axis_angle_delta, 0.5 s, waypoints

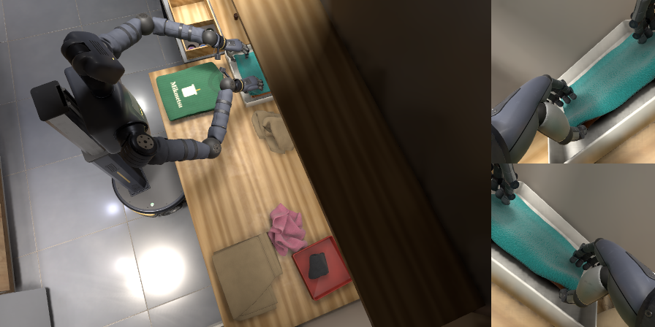R 689 -5 816, 30 1 -95, 95 3 30, 52, tips 15 13 125, 21 81 125, 4 80 126, -13 81 122, -27 83 109. L 718 189 818, 29 -10 -95, -91 29 -31, 52, tips 15 -14 124, 21 -80 125, 4 -80 125, -13 -81 122, -28 -83 109. Base. Camera 172 -705 2136, 21 25 -95, 88 -47 7

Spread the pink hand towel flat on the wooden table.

right position: -2.7 -0.5 6.2; rotation: -0.02 -0.53 -0.85 3.6; gripper: 5.3; thumb: 0.0 0.0 0.0; index: 0.0 0.0 0.0; middle: 0.0 0.1 0.0; little: 0.0 0.0 0.0
left position: -3.0 0.3 6.3; rotation: -0.33 -0.94 -0.10 4.4; gripper: 5.3; thumb: 0.1 0.0 0.0; index: 0.0 -0.1 0.0; middle: 0.0 -0.1 0.0; ring: 0.0 -0.1 0.0; little: 0.0 -0.1 0.0
base: 0.0 0.0 0.0
